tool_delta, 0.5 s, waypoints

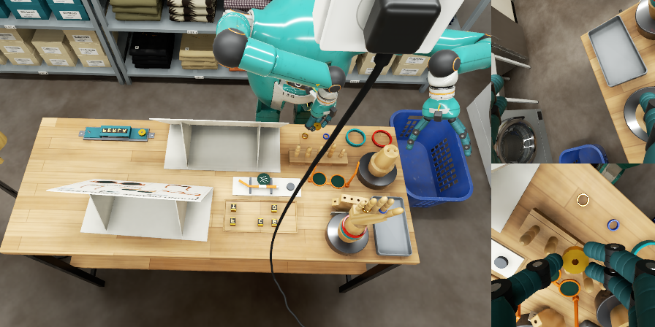R 255 1027 660, 1 100 0, 78 -1 63, 20, tips 0 -19 145, 12 18 146, -12 19 146. L 559 895 503, 16 76 -63, -82 46 35, 126, tips 0 75 145, 12 -74 147, -12 -74 147. Base. Camera 2066, 1 89 45, 100 -1 0

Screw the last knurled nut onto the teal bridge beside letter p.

R420409450501502500484t500505498i500496499m500494498 L500500500500500500500 B500500500
